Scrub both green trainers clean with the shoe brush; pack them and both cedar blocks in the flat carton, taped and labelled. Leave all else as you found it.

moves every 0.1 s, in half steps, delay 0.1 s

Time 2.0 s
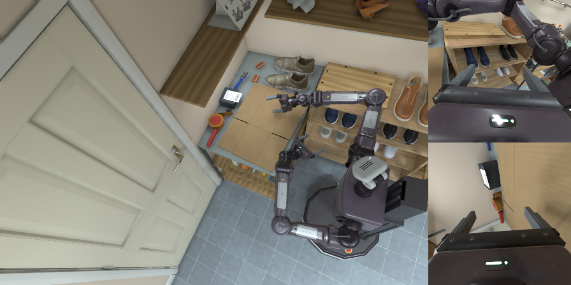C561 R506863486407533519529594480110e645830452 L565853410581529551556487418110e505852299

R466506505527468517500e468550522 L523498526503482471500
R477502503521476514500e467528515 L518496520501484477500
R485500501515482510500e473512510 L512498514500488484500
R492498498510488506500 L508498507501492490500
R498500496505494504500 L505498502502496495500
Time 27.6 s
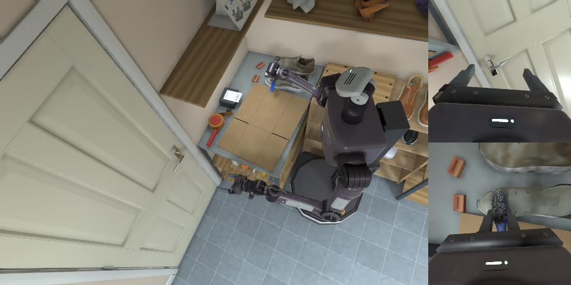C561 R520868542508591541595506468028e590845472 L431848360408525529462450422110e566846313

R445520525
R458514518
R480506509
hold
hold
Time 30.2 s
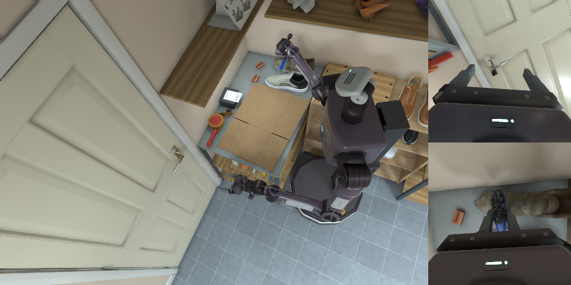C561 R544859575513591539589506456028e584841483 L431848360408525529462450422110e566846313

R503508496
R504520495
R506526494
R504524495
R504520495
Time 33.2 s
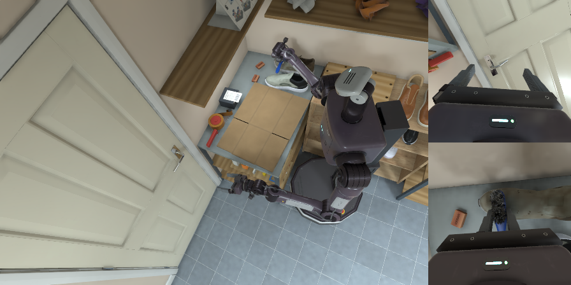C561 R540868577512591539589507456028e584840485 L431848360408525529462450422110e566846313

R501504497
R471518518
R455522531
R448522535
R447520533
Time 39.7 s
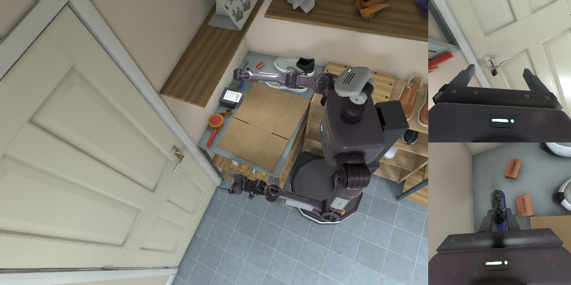C561 R473878567517577561586519452028e545819495 L431848360408525529462450422110e566846313

R499532498
R502522495
R504512495
R504504495
hold
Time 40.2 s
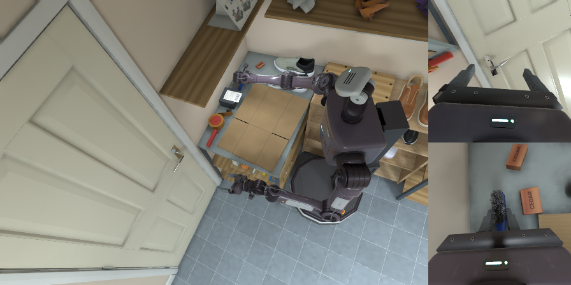C561 R471885567516578561586519453028e539817492 L431848360408525529462450422110e566846313

hold
R506500494502500499517
hold
hold
hold
hold
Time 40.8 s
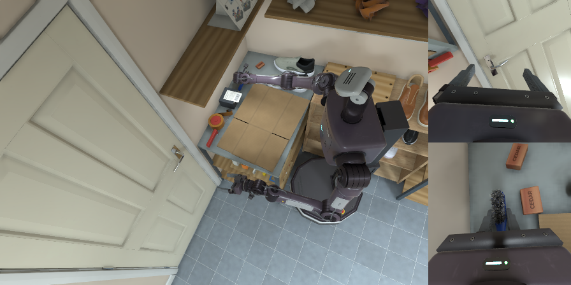C561 R471886567516578561586520453028e539817492 L431848360408525529462450422110e566846313

hold
R504494495
R501488490 L501498497496500500500
R500480484 L500496500489502501500
R496464472 L496494502483502502500
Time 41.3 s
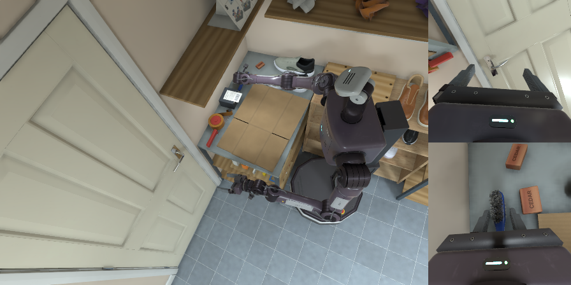C561 R471885566516577561586519453045e540818492 L431848360408526529462449423110e566846312

R494452460 L495492503476502502500
R494444446502496504500 L493490504469502501500
R494442433504492507500 L492490502461502503500
R497450415507486512500 L493490495454502502500
R501458400508480519500 L492494486446502502500
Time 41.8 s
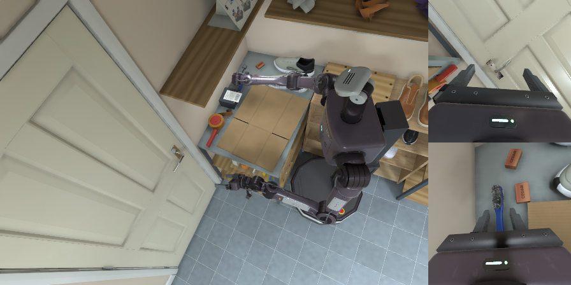C561 R469873554512577563587522456045e549823494 L428846362408531523462430440110e560844310

R505462391510476522500 L495496473441500500500
R503460387512476526500 L497498461439498496500
R501462384510474527500 L499498448439496496500
R500460386510474527500 L500500441442494497500
R500460386511476524500 L502500440450494495500
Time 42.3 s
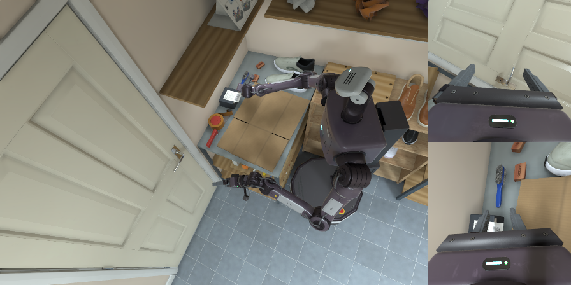C561 R469862524481570569587545479045e569828498 L427845353408540502460409487110e551836301

R502464390510476522500 L504498441456492494500
R503470408509478520500e482438542 L506498447465492494500
R501474427507482517500e471440534 L505498454473494496500
R500482450504488512500 L504500469480496497500
R502488470501494506500 L503498480487498498500
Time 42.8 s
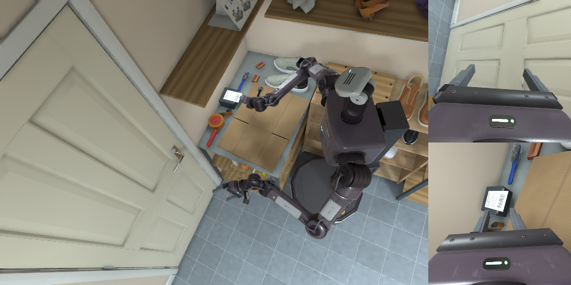C561 R469853497453557567578562501045e569813510 L427845338411541480456413520110e546828293

R504494486
R503498496501498502500
R502500499
R502498499500500500500 L502498499
hold
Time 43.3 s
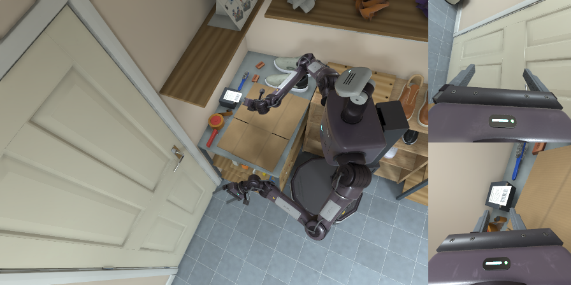C561 R469851493449555566576565505045e567809512 L427845336411540477455414525110e545826291

hold
hold
B495502495
B486506487
B476511477
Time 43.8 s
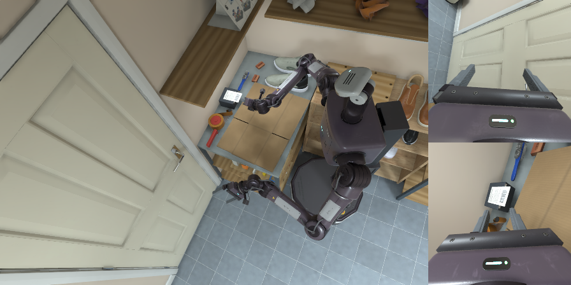C561 R471852494450555567576564503045e569809512 L427846337411541478455415525110e545826291

B466516468
B458520460
B451523454
B447525449
B444527446
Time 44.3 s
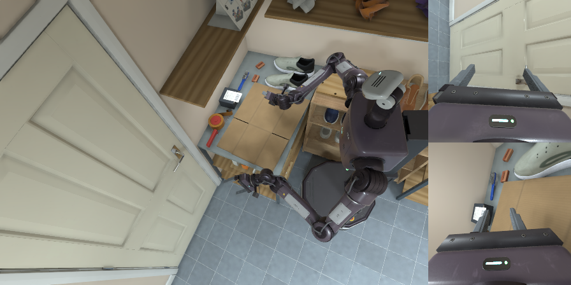C561 R510851500460555573576565492045e605809505 L444845351409540492459414532110e552826289

B443528444
B443528445
B446527448
B450524452
B456521457
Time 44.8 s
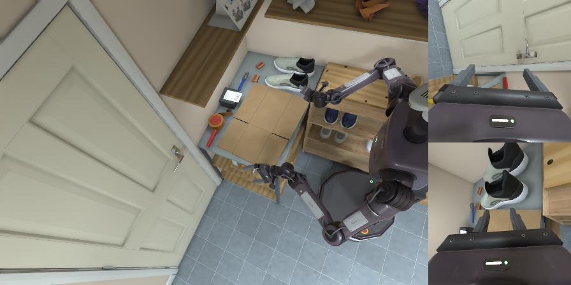C561 R566851499476555580572565477045e659809483 L470845367409540511467414539110e562826284

B464517465
B473513473
B482508482
B492503492
hold
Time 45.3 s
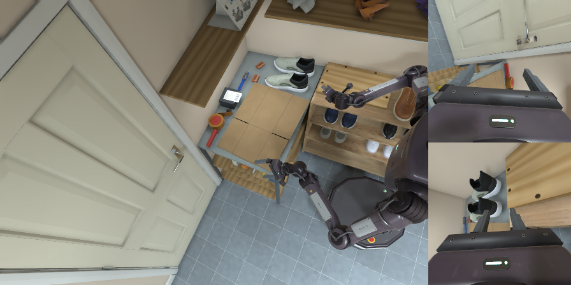C561 R593851494485555582570565469045e688810465 L484845373411540521471414543110e568826280

hold
hold
hold
hold
hold
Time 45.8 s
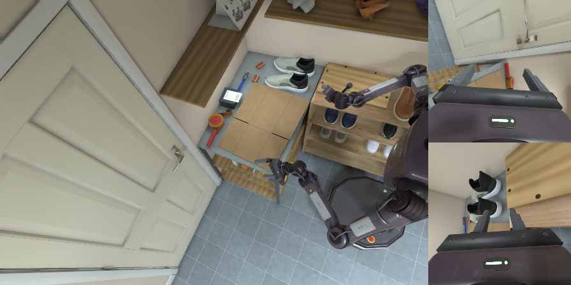C561 R593851494485555582570565469045e689809465 L484845374411540521471414543110e568826280

hold
hold
hold
hold
R503490496e497496499 L503490496e499494503
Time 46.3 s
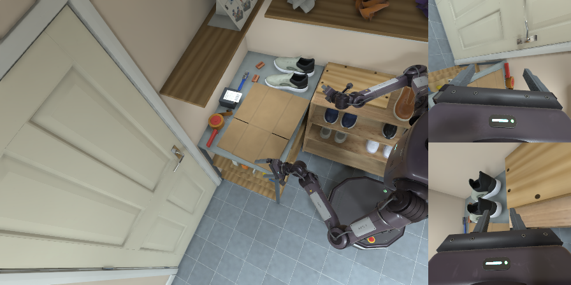C561 R593851494485555582570565469045e689809465 L484845373411540521471414543110e568826280

R503474496e497480499 L503476496e500478504
R502460499e497466499 L501460497e500464504
R502452499e496462497 L502452499e500458504
R501452497e496462497 L502452499e500458504
R501460497e496462500 L502460499e500460504
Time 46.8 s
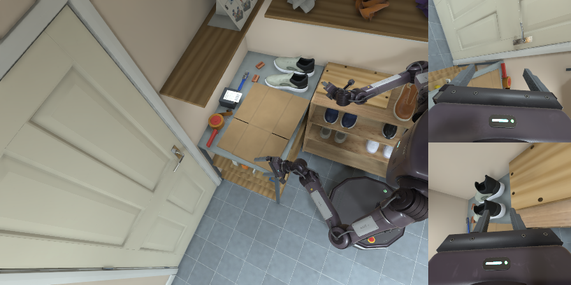C561 R593842494485555582570565469045e689802465 L484836373411540521471414543110e568819280

R502474499e496472500 L501476497e500470504
hold
hold
R501498497
hold
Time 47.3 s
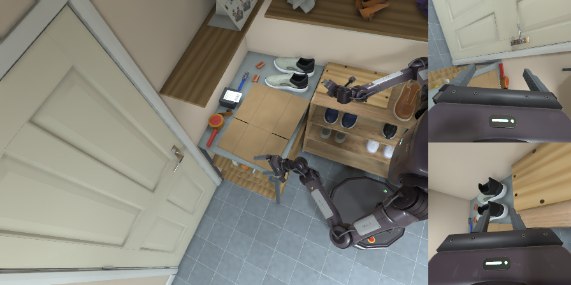C561 R593838494485555582570565469045e689796465 L484832373411540521471414543110e568813280

hold
R492500498501498502473 L503504505499502498460
R480506497499496503500 L505512518498504496460
R461516496497492504500 L506526533495510491460
R441524496498486505500 L507536546493514488500
R423538492493484508500 L508546561491518482500
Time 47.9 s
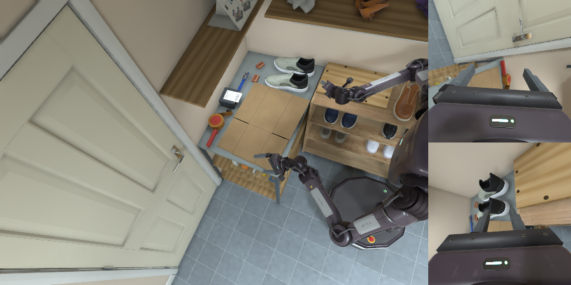C561 R588840494482556581569566471038e686798465 L484835378413544523470416546110e568814283

R408548486487482509500 L512554577490524478460
R400556479481480510500 L515558587492528473460
R396558479475482513500 L517562591495532469470
R397564478471484513500 L522564591498534467500
R401564476468484513500 L527566588501534468500
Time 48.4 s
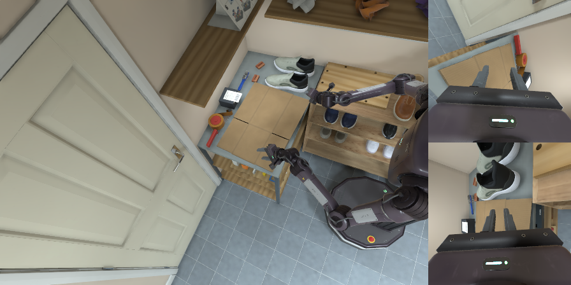C561 R562854491464564568568568472018e673814455 L487851400433564537465428560041e571820302

R405564472469484514500 L529566580505532472500
R415564469472486515500 L531562570508530477500
R433554468475488513500 L529554555509524484500
R449542468481490510500 L524544540509518486500
R469526476489492508500 L516530525505512493500
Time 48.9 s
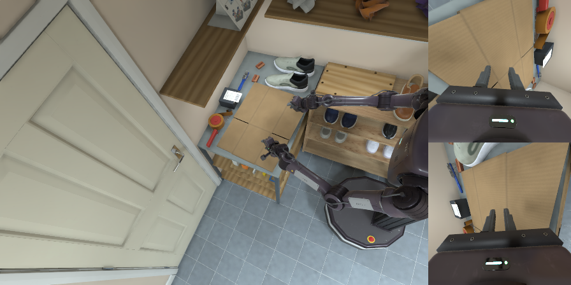C561 R537872484448574543564567462018e655823441 L494869422464575556466434567040e570815322

R483514484494494506500 L510516515503508496500
R493504492496498502500 L506506503
R500500496 L504498498502500499500
hold
hold
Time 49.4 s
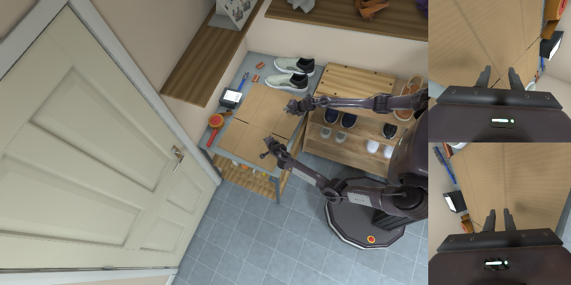C561 R532876480444574536563567460018e650823438 L496874426471574560468433567040e569812328

hold
hold
R502498499
R503498501 L503494496
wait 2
L503498496
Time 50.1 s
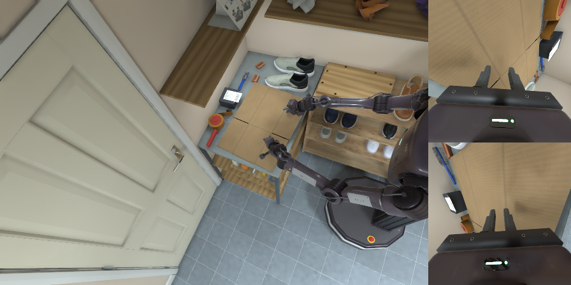C561 R532876480444574536563567460018e650823438 L496874426471574560467433567040e569812327

hold
R503502496 L503502496
R503510496 L503512496
R504522498 L504524498
R502530499 L503534496
R501530497 L504534495
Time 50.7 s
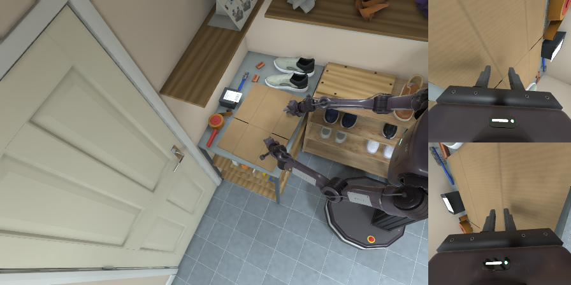C561 R532880481444574536563567460018e650823438 L496878426471574560467433567040e569811329

R501522497 L504524495
R501512493500498500500 L503512489
R499504485500496500500 L502504478500498500500
R494504472500496500500 L502502465500494500500
R489504458500494500500 L501502452500492500500
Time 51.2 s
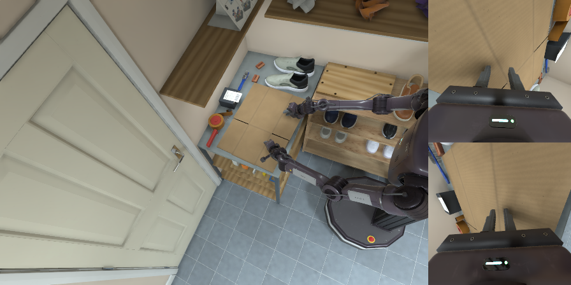C561 R532884479443574535563567461018e649823437 L497883424470574560467433566040e569811330

R486504453499492498500 L502502444500492500500
R487504450499492498500 L503502446499494498500e515528460
R498504454500492500500 L509502450499494498500
R514504458500494500500 L519502456
R528504464e526514488 L530502463500498500500
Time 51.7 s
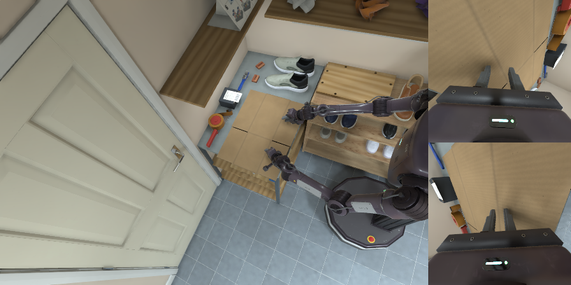C561 R529884468440574532565568466018e649825435 L497883411466574558463433564040e574820316

R538504470 L540502469
R538504477 L540502476
R528504485 L532502483
R519500490 L524496489
R514490492 L514488492
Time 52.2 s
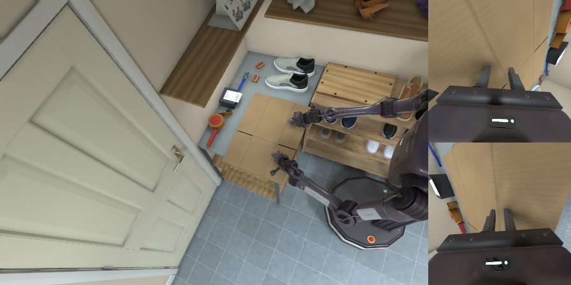C561 R537884461440574531565568466018e658828434 L506883404466574558462433564040e581826306

R519474492500500500500 L514474492501500502500
R527456488503502505500 L524458485504500503500
R536462483510506515500 L533464473513500507500
R544486481520512524500 L539486463526500515500
R551506477527516533500 L546506455536500521500e574522422
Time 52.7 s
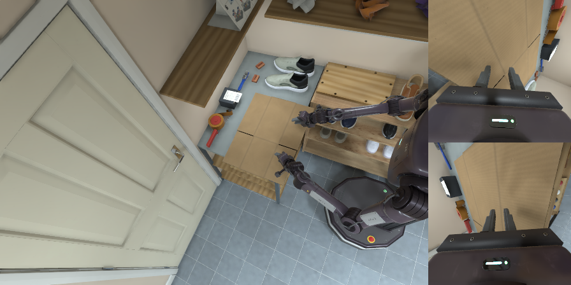C561 R544877459436567537559574468018e667828435 L512876400463568563465427559040e586829297

R557512476530520538500 L548512449544500526500e585516427
R563514478532522542500 L549514444547500529500
R564512475534522543500 L553516442547500529500
R565512474533522541500 L552516440546498527500
R562510476530520538500 L548512445543498525500
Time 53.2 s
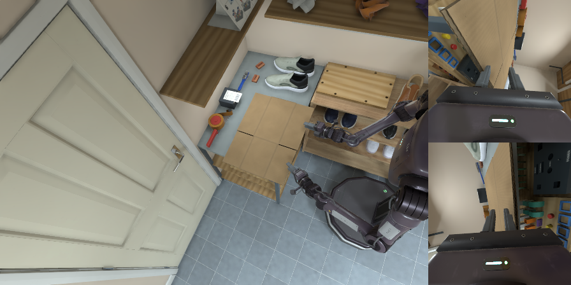C561 R560880452428527564522596484018e676831429 L526880385451527583486404523040e607832278

R547516482526516531500 L536518458534500520500
R524530489518510520500 L519536476522500515500
R506536499510506510500e454510436 L502540492511500508500
R499532503e467506452 L496530502504500503500
R500522500 L496518502
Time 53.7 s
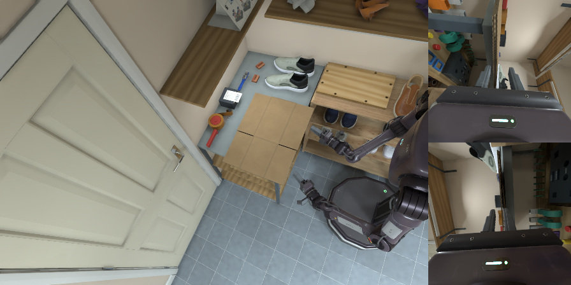C561 R568888449432500574500600501018e667836410 L532888378449500586500400500040e612833279

R502508499498500501500
L504498500500500500500
R503500501500500500500
hold
hold
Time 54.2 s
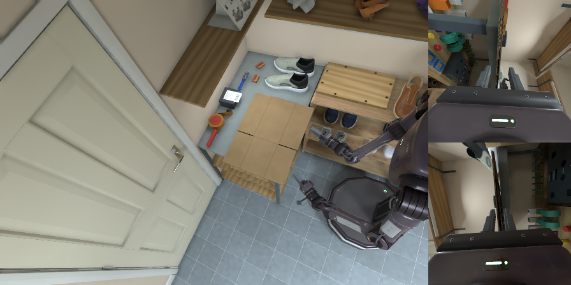C561 R568890449432500573500600500018e665836407 L532889378449500586500400500040e611834281

hold
hold
L502500504
L502502504
hold
hold
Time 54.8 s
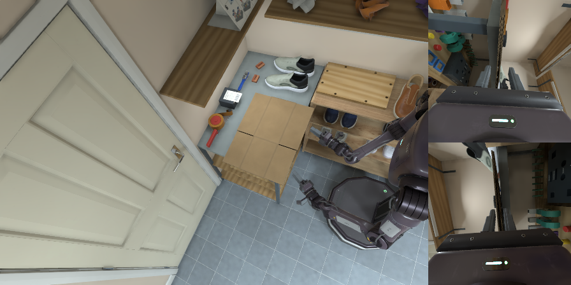C561 R568890449432500574500600500018e665836407 L531889378449500586500400500040e611834281

hold
R496492505 L498498505
R491486509 L492498515
R491484512 L486498528
R491486512 L479498536
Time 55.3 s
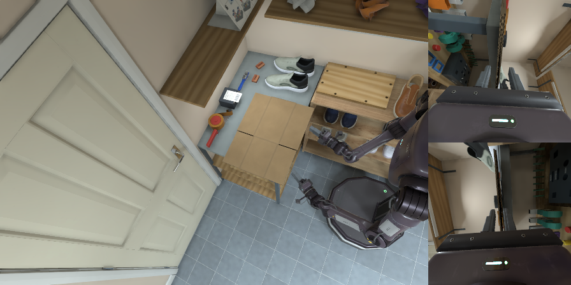C561 R566888450432500574500600500018e665836408 L530890381449500586500400500040e610834283

L476498540
R501496502 L480498538
L486498528
L492498518
hold
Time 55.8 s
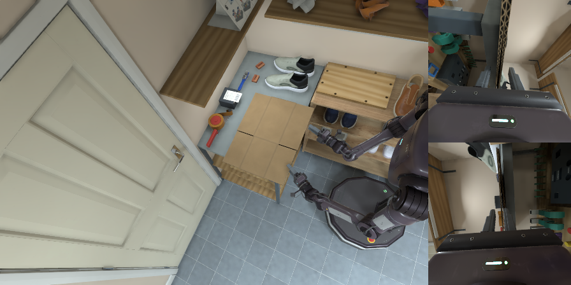C561 R565887452432500574500600500018e665836409 L524890390449500586500400500040e604835292

hold
hold
hold
hold
L502498499500500500460
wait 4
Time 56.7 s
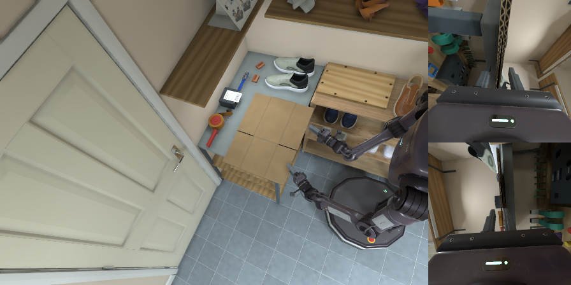C561 R565887452432500574500600500018e665836409 L524889391449500586500400500036e603835292

hold
hold
hold
hold
L500496500497500495500
L500492500493500488500
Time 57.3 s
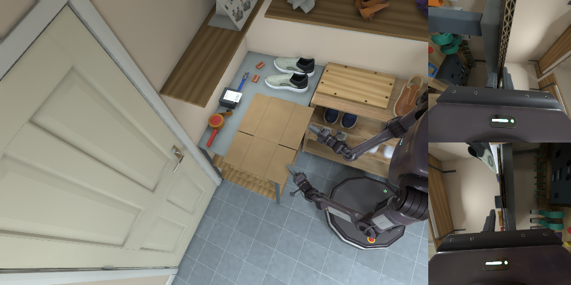C561 R565887452432500574500600500018e665836409 L524889391449500586500400500010e603835292

L500486500488500477500
L500480500482500467500
L502480499477500462500
L502484499476500460500
L504490500480500467500
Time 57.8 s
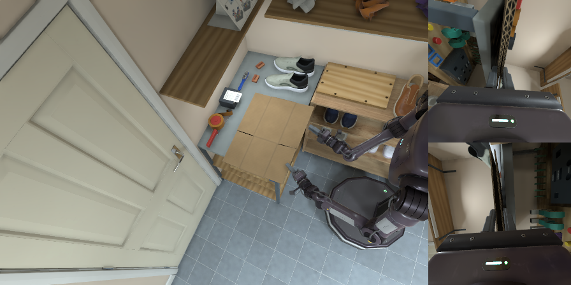C561 R565887451432500574500600500018e665836409 L523884391450518585480402509011e606834285

L504496498484502475500
hold
hold
hold
R495498507
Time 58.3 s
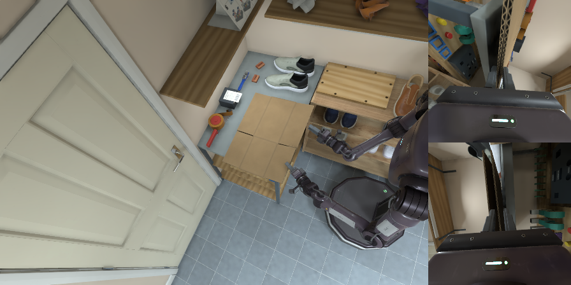C561 R565887452432500574500600500018e665836409 L523882391453530583468407516013e606833283

R484496517
R476498527
R474500532
R476500527
R484500520
